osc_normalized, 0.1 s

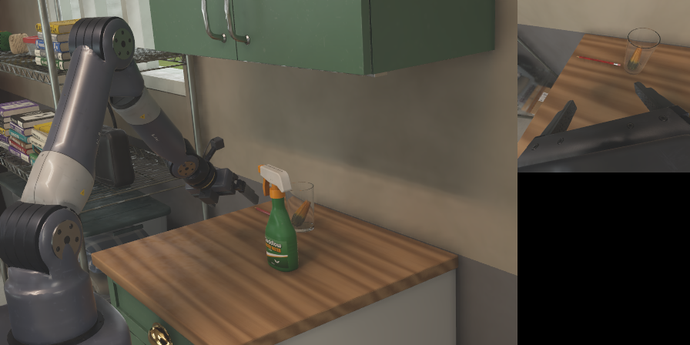R 590 263 106, 69 27 -67, 48 -87 15, 110. Camera -237 -1163 649, 51 81 -28, 83 -55 -8

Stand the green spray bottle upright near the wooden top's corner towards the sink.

[-0.077, -0.096, 0.019, 0.020, -0.013, -0.103, -1.00]
